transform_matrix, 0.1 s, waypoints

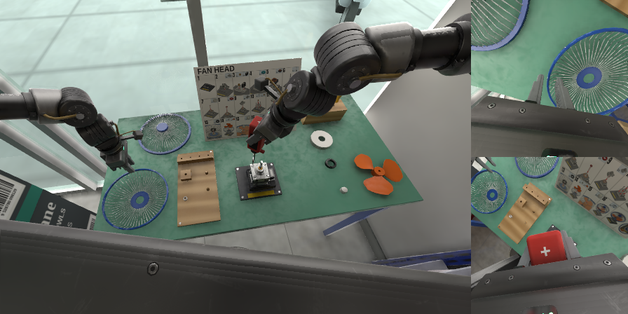R 468 -10 264, 19 43 -88, 91 -42 0, 42. L 425 434 70, 0 0 -100, -91 -41 0, 24. Camera 119 8 695, 53 6 -85, 11 -99 0
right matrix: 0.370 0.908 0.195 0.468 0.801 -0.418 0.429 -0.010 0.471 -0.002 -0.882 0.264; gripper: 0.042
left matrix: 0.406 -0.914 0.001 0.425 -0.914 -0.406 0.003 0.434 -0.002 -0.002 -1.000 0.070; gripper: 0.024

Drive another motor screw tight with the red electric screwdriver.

right matrix: 0.367 0.910 0.195 0.464 0.802 -0.416 0.429 -0.011 0.471 -0.001 -0.882 0.265; gripper: 0.032
left matrix: 0.408 -0.913 -0.004 0.426 -0.913 -0.408 -0.004 0.434 0.002 0.006 -1.000 0.070
